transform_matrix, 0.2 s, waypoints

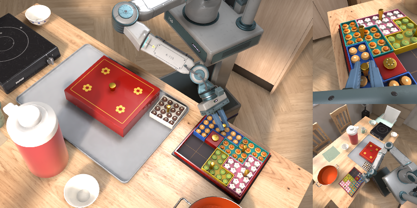R 274 477 55, -6 81 -59, 100 8 0, 15. Camera 917 879 1153, -35 -46 -82, -85 53 7
matrix: -0.042 0.997 -0.064 0.274 0.584 0.077 0.808 0.477 0.811 -0.004 -0.585 0.055; gripper: 0.015

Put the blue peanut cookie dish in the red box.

matrix: -0.041 0.997 -0.065 0.274 0.584 0.077 0.808 0.477 0.811 -0.005 -0.585 0.055; gripper: 0.040
